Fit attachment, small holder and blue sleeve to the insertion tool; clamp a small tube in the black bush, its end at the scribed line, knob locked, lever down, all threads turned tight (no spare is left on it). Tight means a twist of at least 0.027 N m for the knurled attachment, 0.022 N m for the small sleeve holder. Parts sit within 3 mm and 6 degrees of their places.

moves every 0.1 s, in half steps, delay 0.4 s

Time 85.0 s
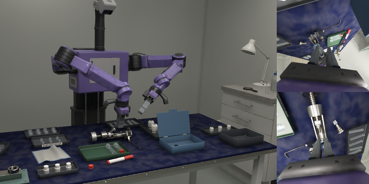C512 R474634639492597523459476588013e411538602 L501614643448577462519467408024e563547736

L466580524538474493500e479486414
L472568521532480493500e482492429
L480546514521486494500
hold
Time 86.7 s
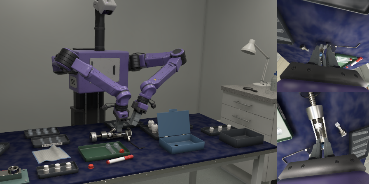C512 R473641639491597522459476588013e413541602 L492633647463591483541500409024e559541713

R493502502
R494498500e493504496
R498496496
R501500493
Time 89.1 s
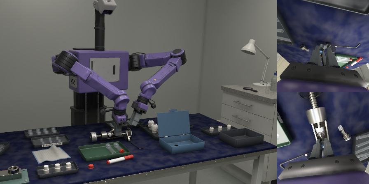C512 R471645638492597522459476588013e412543601 L492633647463591483541500409024e559541713

R496500499
R494500498500498500500
R493500496
R493500496500498500510
R494500498
hold
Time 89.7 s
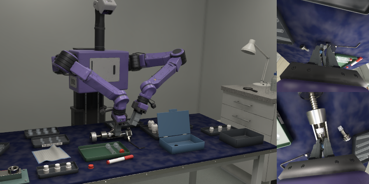C512 R470645638491597522459476588013e411543601 L492633647463591483541500409024e559541713

hold
R500498500
R500488497
R500476494
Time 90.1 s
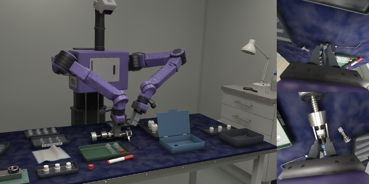C512 R469645638491597522458476588023e410543600 L492633647463591483541500409024e559541713

R495460488501500498500
R483450480501502496489e450474491
R458452469503504490500e411478484
R429460460506504481500e368490482
R404472452507504477500e330500486
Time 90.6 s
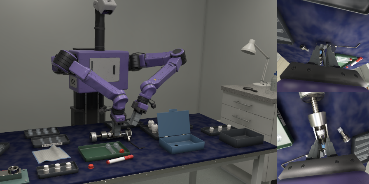C512 R469643637491597522458476588023e409541600 L492633647463591483541500409024e559541713

R391482449508506472500 L497500500
R384492448508506472500 L491502498505500497500
R384498448509506471500 L487506497511500491500
R384504448508506472500e297558568 L477510490519502484500
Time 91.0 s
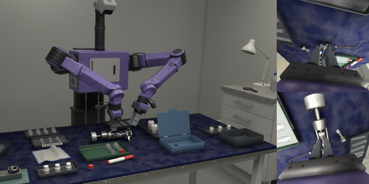C512 R463636632498597524458477588012e391538598 L492633648463591483541500409024e559541713

R388506449508506472500 L468514485525504477500
R405508458507506477500 L460518482531504474500
R427508469504504483500 L458518482532504472500
R461518487503502490500 L459518483533504471500
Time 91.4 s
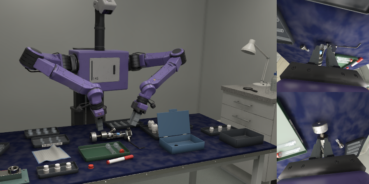C512 R445634624514595528457480588012e359543603 L490633647465592486541502409024e557539708

R490530502 L459516483533504471500e409496401
R512546513 L460516482533504471500e405506408
R521556521 L459514483530504471500
R523550520 L465512486525502477500
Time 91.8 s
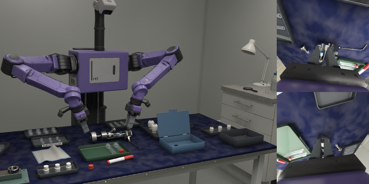C512 R430635617528591531458483589012e338553616 L484636644478598502540511409024e545536690

R521538518 L472508489518502482500
R517522514 L484510494
R513510509 L493514499
L499522502501500498500
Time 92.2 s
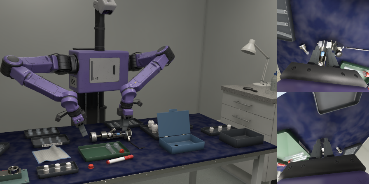C512 R431642619528591531458482589012e343552611 L478639642494598520541521411024e530537677

R504500501 L500526500
L500526500
L498522499
L500514500
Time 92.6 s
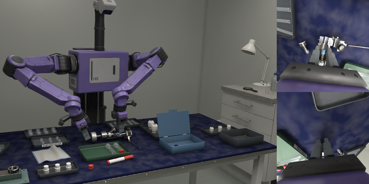C512 R434646621528591531458483589012e347552608 L475640641500596526542524412024e525539673

hold
L502502501500500500497
hold
L502502501500500500478
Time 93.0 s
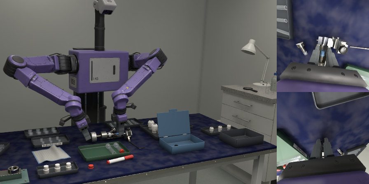C512 R434646621528591531458483589012e347552608 L475644641501596526542524412024e524541672

hold
hold
L500502500
L494502498
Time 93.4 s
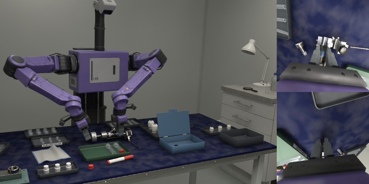C512 R434646621528591531458483589012e347552608 L475644641501596526542524412013e524541672

L487502494
L478502492
L472502489
R506500502 L469504487
R510500503 L472504487e487514491
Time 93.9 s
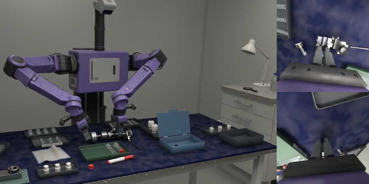C512 R434646621528591531458483589012e347552608 L475644640501596526542524412011e523541672

R513500506 L476504488
R518498507 L479506490
R519498508 L484506491
R521498510 L481506492
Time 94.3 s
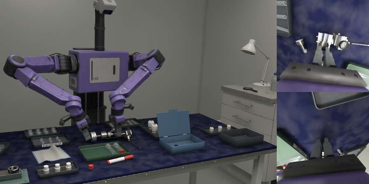C512 R434646621528591531458483589012e348551608 L471644639502596527542524412012e520542670

R522498511 L478506492
R523498510 L477506490
hold
hold
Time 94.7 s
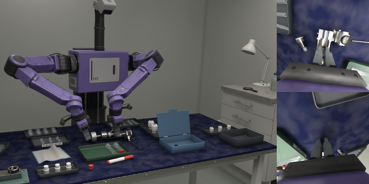C512 R434646621526592530458483589012e349551607 L470644638504596528542524412012e519543669

R524496512
L478506492
hold
hold
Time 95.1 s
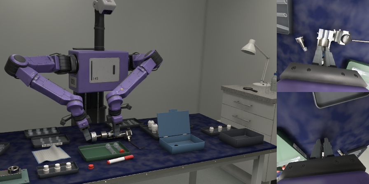C512 R434646621525592530458483589012e350550607 L470644638505596528542524412012e518543669

R515498507 L482506493
R507498504 L487506497
R502498501 L493506499
R496498499 L497506500
L502506501
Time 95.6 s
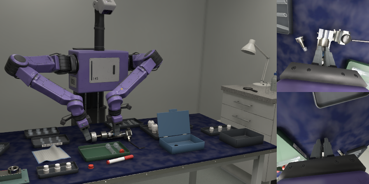C512 R434646621525592530458483589012e350550607 L470644638505596528542524412012e518543669

L505504504
L507504504
L509504505
hold
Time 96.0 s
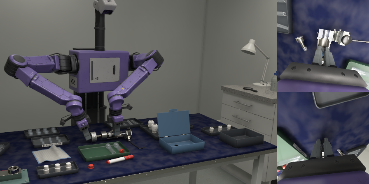C512 R434646621528591531458483589012e347551608 L470644638501596527542524412012e519542670

L507504504500500500512
hold
hold
hold
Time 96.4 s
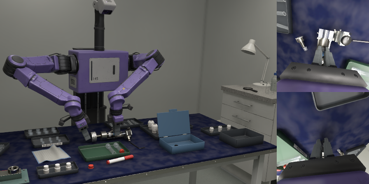C512 R433646621528591531458483589012e347551609 L470644638500597526542524412012e521542670

hold
hold
hold
R497490497 L503490497
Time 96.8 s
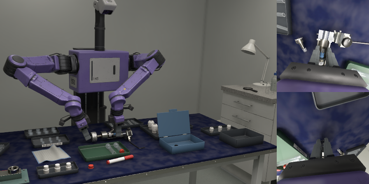C512 R434646621528591531458483589012e347551609 L471645639500597526542524412024e521542670

R494478492500498500500 L504476495
R489460485 L509452489501502498500e508476509
R486448483500496500500 L516430485500502497504e510462513
R487446481 L532410478500506494500e516450521
R489456485 L550398472498508493500e519442527
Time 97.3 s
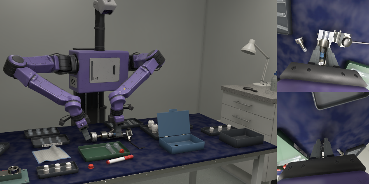C512 R433644621528591531458483589012e346551609 L471644638500596526542524412024e521541671

R494472492 L566392467498510490500e521440531
L578394464496512489500e519442533
L592412458495514485500e518456528
R500500500 L607436452494518482500
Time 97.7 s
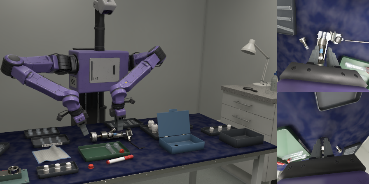C512 R431636618528591531456483588012e341551613 L475631635503597526540522411028e523534673

L619464447493520481500
L630482443494522479500
L636494440493522478500e520514507
L638500437493522478500e520522504
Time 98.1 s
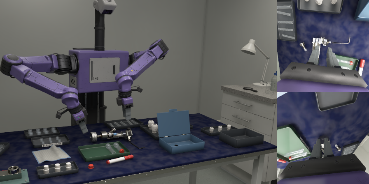C512 R431635617528591532456483588012e340551614 L489616629512597522535517408028e526527678

L638502437493524478500e520528501
L636506437493522478500e518532500
L629524442493522478500
L618546446491520479500
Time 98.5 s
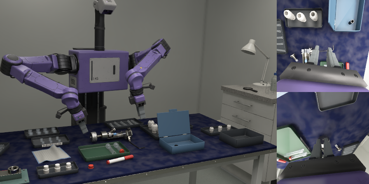C512 R431635617528591532456483588012e340551614 L510614620525595517525510404028e529528680

L604572452492518482500
L592588458493516484500
L574584466495514488500
L553568475495510490500
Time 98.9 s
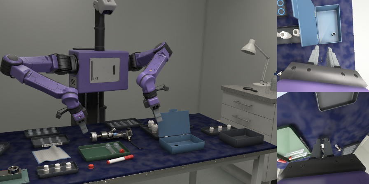C512 R431635617528591532456483588012e340551614 L531617610537592510515505401028e532534679

L531542485497506495500
hold
L503508497498502499500
hold
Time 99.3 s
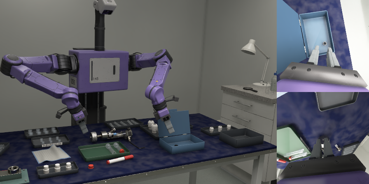C512 R431635617528591532456483588012e340551614 L544629604544590504507501400028e532543676

hold
hold
L503518500e501516498
L507536501e501530496
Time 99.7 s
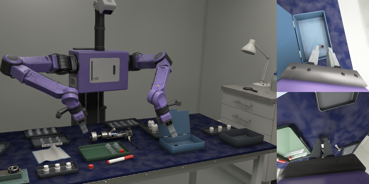C512 R431635617528591532456483588012e340551614 L546632603545589503506500400028e532545676

L513558500e500546494
L516566500
L514564502
L511554502
L507538501
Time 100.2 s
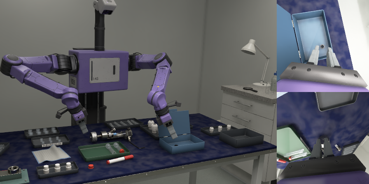C512 R431635617528591532456483588012e340551614 L546635603545589503506500400028e532549676

L506524500
L503512500
hold
hold
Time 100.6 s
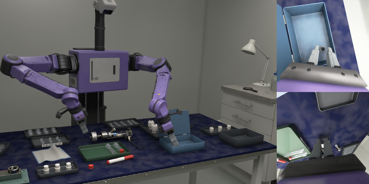C512 R431635617528591532456483588012e340551614 L548645603545589503506500400028e531555675

hold
L500500500500500500478
hold
hold
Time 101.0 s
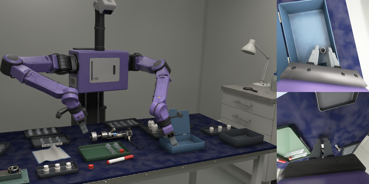C512 R431635617528591532456483588012e340551614 L549647603545589503506500400028e530556674

hold
hold
hold
R500486500 L497486500
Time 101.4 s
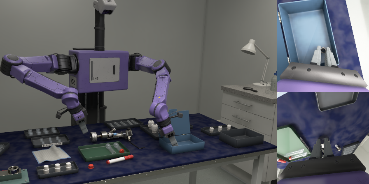C512 R431635617528591532456483588012e340551614 L549647603545589503506500400017e530556674

R500470500 L494470500
R500442500 L489440501
R500424500 L486414501e515444513
R500424500 L486388501
R500438500 L490372499
R500464500 L496360499
R500482500 L498354499e508424525
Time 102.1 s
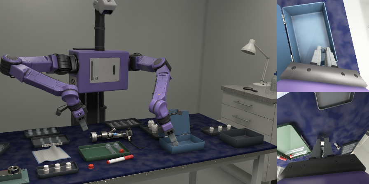C512 R431628617528591531456483588012e337551616 L547640603545589502506500400017e531551675

L500352500
L499356502
L502378501
L499406502
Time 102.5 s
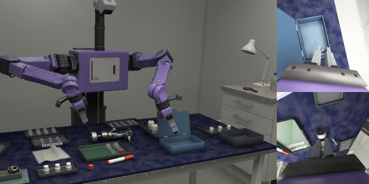C512 R431620617528591531456483588012e336551618 L546619603545589502505500400017e533538679

L502444501
hold
hold
R502500501
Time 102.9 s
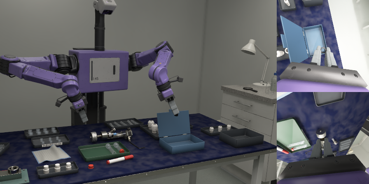C512 R431620617528591532456483588012e336551618 L546598603545589502505500400017e533528682

hold
hold
B496500500
B484500499
B468500497
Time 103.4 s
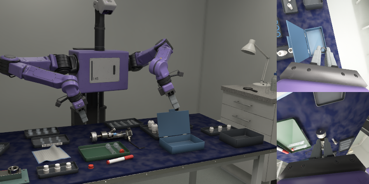C512 R431620617528591532456483588012e336551618 L546595603545589503506500400017e533527683

B453500495
B445500493
B444501493
B451501494
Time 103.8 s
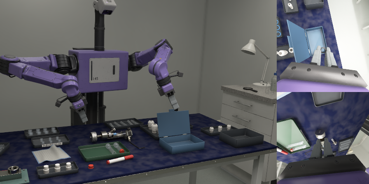C512 R428621621527591532456482588012e333551623 L544596607545589503506501400017e530527687

B465500496
B483500500
hold
hold
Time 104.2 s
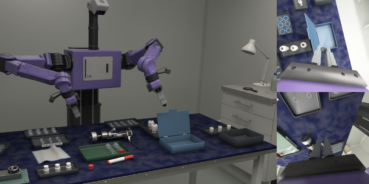C512 R414620641529591531458483589012e319551642 L529594624546589501503500400017e518527703

L502504494
hold
hold
hold
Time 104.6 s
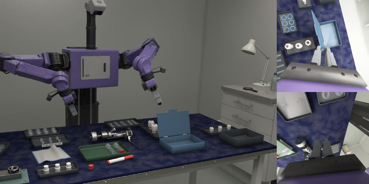C512 R412620643528591531458483589012e317551646 L527595627545589502503500400017e515527707

hold
hold
hold
hold
